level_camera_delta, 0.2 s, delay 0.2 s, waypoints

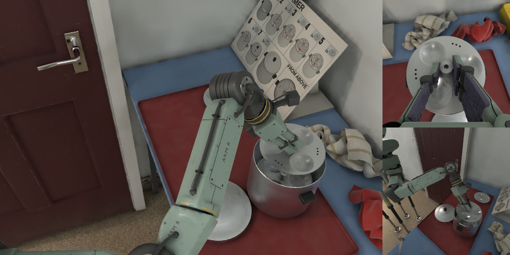R 234 694 567, 63 77 11, 17 0 -98, 21. Camera 914, 0 75 66, 100 0 0

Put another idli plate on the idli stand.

R499521499500500500480
